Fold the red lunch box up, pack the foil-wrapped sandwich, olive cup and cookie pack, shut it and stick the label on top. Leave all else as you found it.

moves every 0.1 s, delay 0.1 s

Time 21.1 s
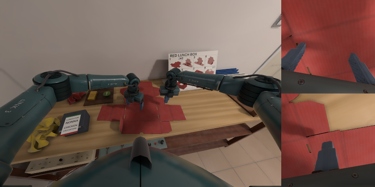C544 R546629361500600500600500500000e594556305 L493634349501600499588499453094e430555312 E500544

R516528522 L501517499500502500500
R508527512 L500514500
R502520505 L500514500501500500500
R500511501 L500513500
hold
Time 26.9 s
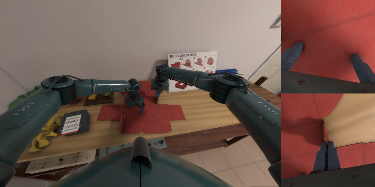C544 R532627373499600501600501500002e575558312 L494640350501600500587500450100e433560313 E500544

R504510499505500499500
R504507495511500499500e527493494
R504504489518500499500e538489490
R504502482523500499500e542490486
R503504476522500499500
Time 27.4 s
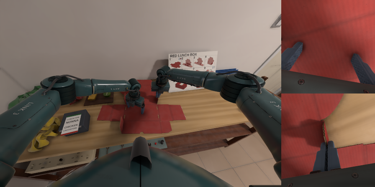C544 R532626371499598517600501500002e585555310 L494640349501600500587500450100e433560313 E500544

R503507471518500499500
R501513468512500499500
R500520467506499499500
R501527468500499500500
R501532472
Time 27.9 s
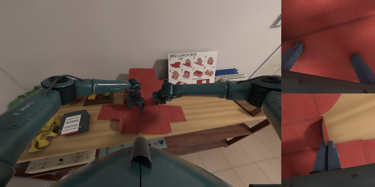C544 R533625361500585553600500499003e598554303 L494640349500600500586500449100e433560313 E500544

R501532479
R501526489
R501511502493500500500
R501497513490500500500
R502492522486500500500
